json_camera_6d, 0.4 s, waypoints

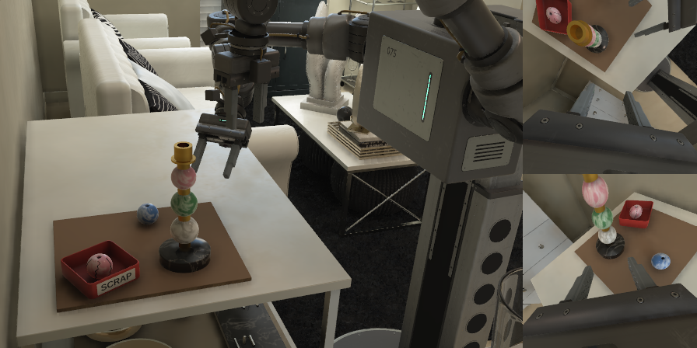R -107 -11 1252, -26 88 -39, -95 -17 25, 62. L -29 -100 1054, -5 90 43, 75 -25 61, 52. Base. Camera 1483, 4 -90 -43
{"right": {"position": [-0.107, -0.011, 1.252], "rotation": [-0.152, -0.437, -0.887, -0.953, -0.172, 0.248], "gripper": 0.062}, "left": {"position": [-0.029, -0.100, 1.054], "rotation": [-0.656, -0.353, 0.667, 0.753, -0.248, 0.610], "gripper": 0.052}, "base": [0.000, 0.000, 0.000]}

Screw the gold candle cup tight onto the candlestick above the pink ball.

{"right": {"position": [-0.107, -0.014, 1.254], "rotation": [-0.154, -0.435, -0.887, -0.954, -0.168, 0.249], "gripper": 0.062}, "left": {"position": [-0.025, -0.100, 1.054], "rotation": [-0.655, -0.349, 0.670, 0.755, -0.255, 0.605], "gripper": 0.052}, "base": [0.000, 0.000, 0.000]}
